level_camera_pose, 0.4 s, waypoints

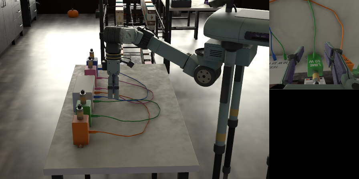R -88 647 1452, -2 100 -8, 4 -8 -100, 58. Base. Camera 793, 0 40 92, 100 0 0
R478662613498600492504492400058 B500500500

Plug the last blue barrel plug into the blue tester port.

R485654612499600500504500400077
